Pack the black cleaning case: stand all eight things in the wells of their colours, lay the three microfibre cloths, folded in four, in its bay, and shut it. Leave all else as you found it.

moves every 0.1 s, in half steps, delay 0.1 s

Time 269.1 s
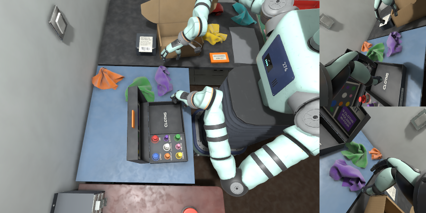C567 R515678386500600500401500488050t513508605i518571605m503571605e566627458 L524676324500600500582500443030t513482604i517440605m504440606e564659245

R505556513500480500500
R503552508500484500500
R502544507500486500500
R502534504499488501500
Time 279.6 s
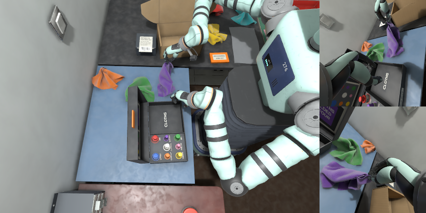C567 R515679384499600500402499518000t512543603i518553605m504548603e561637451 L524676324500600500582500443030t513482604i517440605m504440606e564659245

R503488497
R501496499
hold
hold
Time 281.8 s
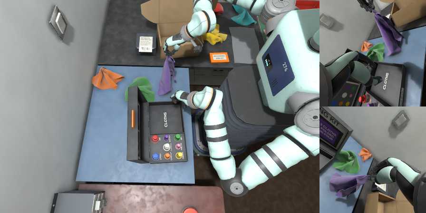C567 R514656375500600500402500518000t512542603i518553605m504548603e554621444 L524676324500600500582500443030t513482604i517440605m504440606e564659245

R501488496
R501492496
hold
hold
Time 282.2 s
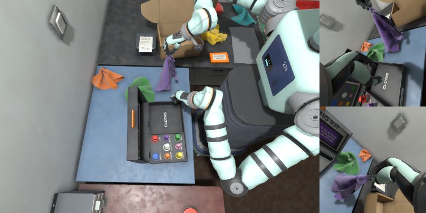C567 R514654374500600500402500518000t512542603i518553605m504548603e553619443 L524676324500600500582500443030t513482604i517440605m504440606e564659245

hold
hold
hold
hold
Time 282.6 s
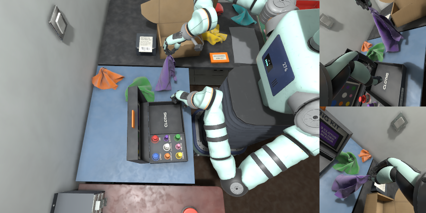C567 R514654374500600500402500518000t512542603i518553605m504548603e553619443 L524676324500600500582500443030t513482604i517440605m504440606e564659245

hold
hold
hold
hold
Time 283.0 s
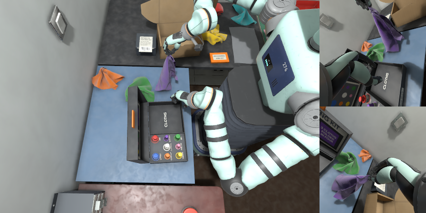C567 R514654374500600500402500518000t512542603i518553605m504548603e553619443 L524676324500600500582500443030t513482604i517440605m504440606e564659245

hold
hold
hold
hold
hold
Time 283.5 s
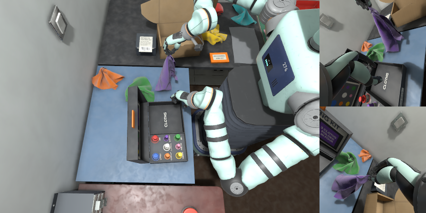C567 R514654374500600500402500518000t512542603i518553605m504548603e553619443 L524676324500600500582500443030t513482604i517440605m504440606e564659245

L503502503503498500500t500504500i500496500m500496500
L502502507506496497500t500505500i500495500m500495500
L502504513510490496500
L502506518514486494500
L501508523520484491500
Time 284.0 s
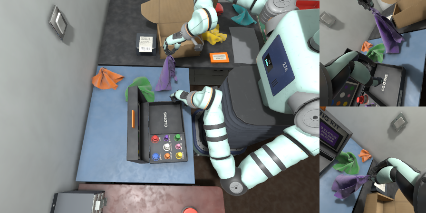C567 R514654374500600500402500518000t512542603i518553605m504548603e553619443 L524676326502600504584501446038t513486604i517435605m504435606e564660246

L501508525522480491500
L502508527524480492500
L502508527524480492500
L502508527522480491500
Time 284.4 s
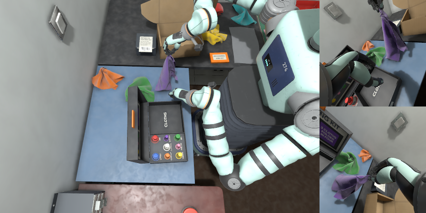C567 R514654374500600500402500518000t512542603i518553605m504548603e553619443 L524678332507597521591503459039t513487604i517435605m504435606e566666249

L502508527524480490500
L502510527524480490500
L502510527522480491500
L502510527522480491500
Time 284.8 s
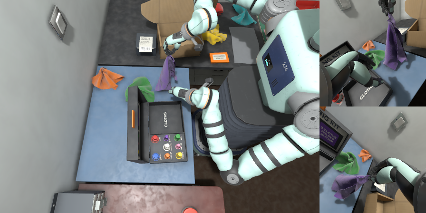C567 R514654374500600500402500518000t512542603i518553605m504548603e553619443 L523679339509591540597501474040t513487604i517435605m504435606e569672253

L502512527521478490500
L501514525520478488500
L501516525519478485500
L501516525519478485500
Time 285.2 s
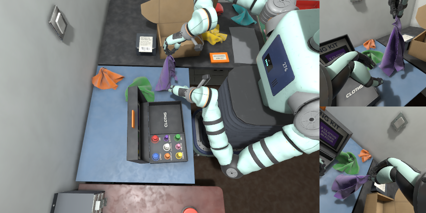C567 R514654374500600500402500518000t512542603i518553605m504548603e553619443 L523681346509583555599496490040t513487604i517435605m504435606e573678259

L499516527518478487500
L499516527518480487500
L501516525521480487500
L501516525521478487500
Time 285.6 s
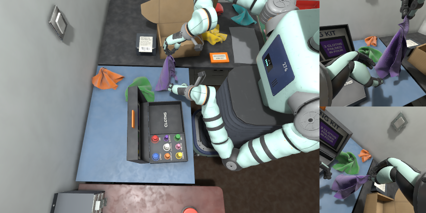C567 R514654374500600500402500518000t512542603i518553605m504548603e553619443 L522684352507573568599485505040t513487604i517435605m504435606e577684266

L501516525518478487500
L502516524515480487500
L500512520513484490500e509508520
L502510513510488493500e497500503
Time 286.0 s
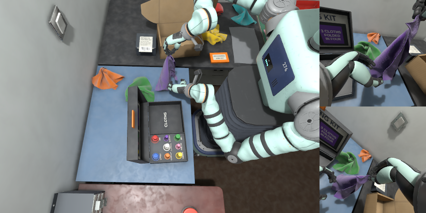C567 R514654374500600500402500518000t512542603i518553605m504548603e553619443 L522687358503561579594473518040t513487604i517435605m504435606e582689273

L502506507507494496500e493496496
hold
hold
hold
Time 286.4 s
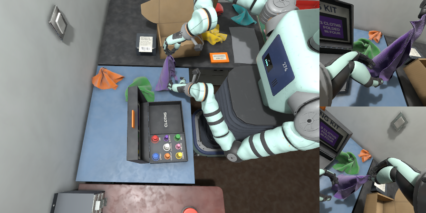C567 R514654374500600500402500518000t512542603i518553605m504548603e553619443 L522688361500557582592468522040t513487604i517435605m504435606e582688273

L503502503
L502504504
L502508507
L503510511
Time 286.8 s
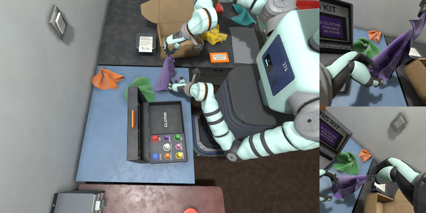C567 R514654374500600500402500518000t512542603i518553605m504548603e553619443 L522689361500557582592468522040t513487604i517435605m504435606e581688274

L503512517e492496506
L502514518e486492503
L502516518500498500500e486492503
L503516520e486492503
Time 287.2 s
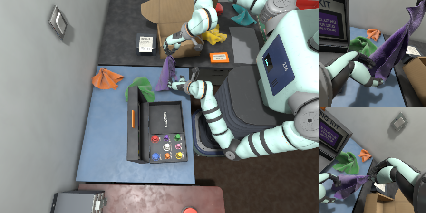C567 R514654374500600500402500518000t512542603i518553605m504548603e553619443 L522691365500557582592468522040t513487604i517435605m504435606e580688275

L503516520e485492505
L502514518e485492505
L502512516e486490503
L502510513e484490502
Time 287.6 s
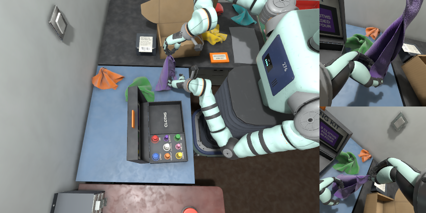C567 R514654374500600500402500518000t512542603i518553605m504548603e553619443 L522694369500557582592468523040t513487604i517435605m504435606e578686276

L503508508e490494502
L502506504
L501502501
hold
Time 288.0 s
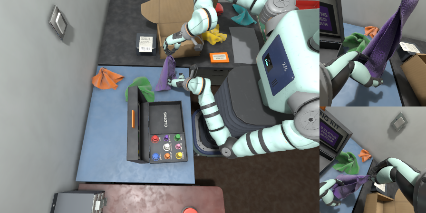C567 R514654374500600500402500518000t512542603i518553605m504548603e553619443 L522696372500557582592468523040t513487604i517435605m504435606e576685277

hold
hold
L501502499
hold
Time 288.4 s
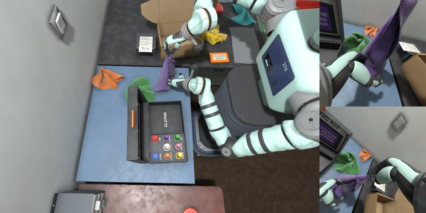C567 R514654374500600500402500518000t512542603i518553605m504548603e553619443 L522696372500557582592468522040t513487604i517435605m504435606e576685277

Lt500498500i500501500m500502500
Lt500494500i500505500m500506500
hold
Lt500495500i500505500m500506500
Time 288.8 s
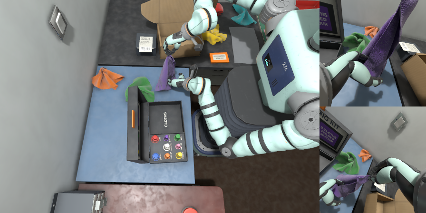C567 R514654374500600500402500518000t512542603i518553605m504548603e553619443 L522696372500557582592468522036t513485604i517436605m504437606e576685277

Lt500496500i500505500m500506500
Lt500496500i500505500m500506500
Lt500496500i500505500m500506500
Lt500496500i500505500m500506500
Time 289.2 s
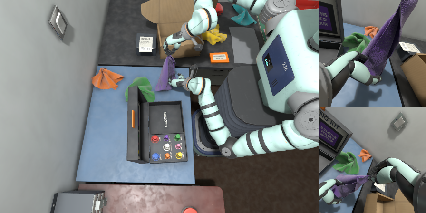C567 R514654374500600500402500518000t512542603i518553605m504548603e553619443 L522696372500557582592468523022t513479604i517443605m504445606e576685277

Lt500496500i500505500m500506500
Lt500496500i500505500m500506500
Lt500495500i500505500m500506500
Lt500495500i500505500m500506500
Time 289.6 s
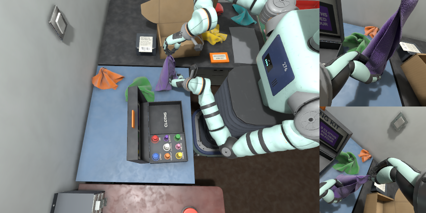C567 R514654374500600500402500518000t512542603i518553605m504548603e553619443 L522696372500557582592468522012t513475605i517449605m504452606e576685277

Lt500495500i500505500m500506499
Lt500495500i500506500m500506499
Lt500495500i500506500m500506500
Lt500495500i500506499m500504500
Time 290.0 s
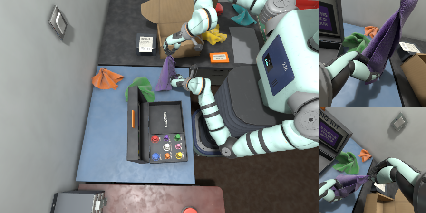C567 R514654374500600500402500518000t512542603i518553605m504548603e553619443 L522696372500557582592468522001t513470605i517454606m504458605e576685277

Lt500495500i500506498
Lt500493499
Lt500494499i500502500m500502499
Lt501487495i499508497m500505497
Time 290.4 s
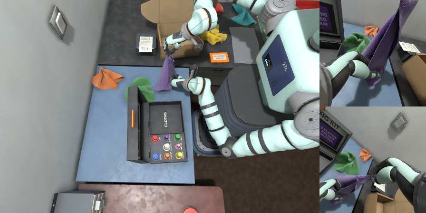C567 R514654374500600500402500518000t512542603i518553605m504548603e553619443 L522696372500557582592468522000t513468606i518457605m503460606e576685277

Lt502480492i498513495m501508496
Lt502476489i498516493m501509495
hold
hold
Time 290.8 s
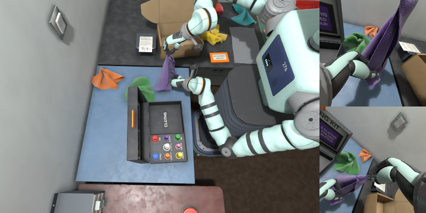C567 R514654374500600500402500518000t512542603i518553605m504548603e553619443 L522696372500557582592468522000t512467605i515458605m505461606e576685277

Lt502477490
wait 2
R503500503500498500500 L503500497499502501500
R503498506500496500500 L501496493496504504500
R504496510500494500500 L503492489493508507500
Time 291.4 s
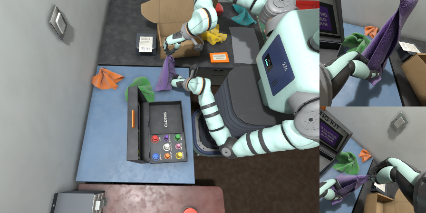C567 R514654374500600500401500517000t512542603i518553605m504548603e553619443 L522696371500558582592468522000t514467605i518459605m505462606e576685277

R506494514501492501500 L502488483490512510500
R507494518501492501500 L502484477488516513500
R510494521500490500500 L502478474485518513500
R509494522501488499500 L501476473483518515500
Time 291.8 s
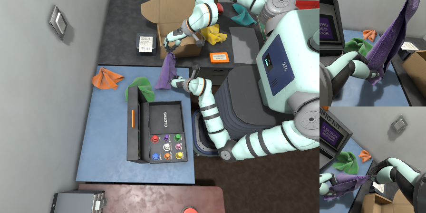C567 R514652378499600500401499512000t512543603i518553605m504548603e556619447 L522693368503564577596477516000t514467605i518459605m505462606e573683272

R509496522501488499500 L502474474485518516500
R510500521500490500500 L501472476483518515500
R509500520500490500500 L501472476483518515500
R509502520500488500500 L502470477483518515500
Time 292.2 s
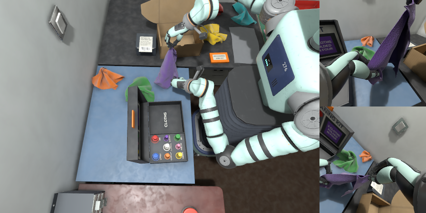C567 R516651383500600500400500503000t512543603i518553605m504548603e561620453 L522687362505574568599490504000t513466605i518459605m505462605e568677266

R510502518500488500500 L502468480482516513500
R512504517500490500500 L502466480482514510500e467456485
R512506517500490500500 L504464482482512507500
R513508515501488499500 L504462482480510506500
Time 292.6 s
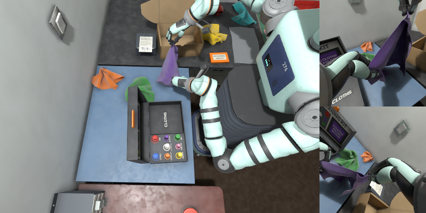C567 R518651387500600500400500494000t512543603i518553605m504548603e566622458 L522680357505582556600499493000t513466605i518459605m505462605e562669262

R512508514501488499500 L504458482479508505500
R513512512500488500500 L504454484477508503500
R514514511500488500500e522516515 L505454489477508503500
R514514508500490500500 L505454489477506503500
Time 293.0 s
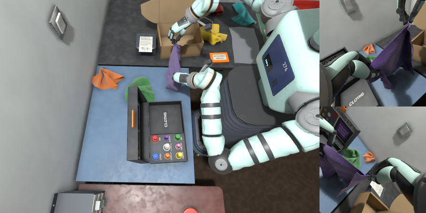C567 R520653391500600500401500485000t512543602i518553605m504548603e572623462 L523671353505591542599501486000t513466605i518459605m505462605e555659262

R513514507500490500500 L505454491477506503500
R511514503500490500500 L504458496480506503500
R511512500500492500500 L504466496484504502500
R508506500500494500500 L503478497489504500500
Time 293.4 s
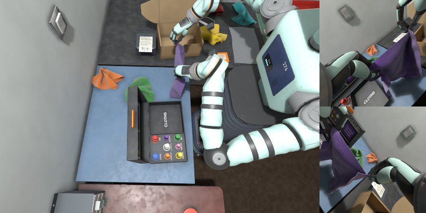C567 R522656393500600500403500477000t512543602i518552605m504548603e576626465 L524661351504596526598501481000t513466605i518459605m505462605e548646265

R504504498 L503488497494502500500
R503504497500498500500 L503494497
R503502497 L503498497500500500500
hold
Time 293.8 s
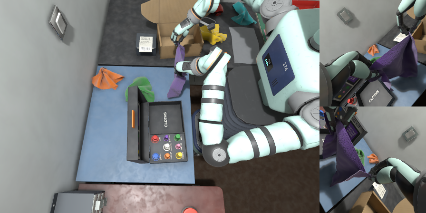C567 R523657393500600500404500474000t512543602i519552605m504548603e577627466 L524658351504598521598500480000t513466605i518459605m505462605e546641266

hold
hold
hold
hold
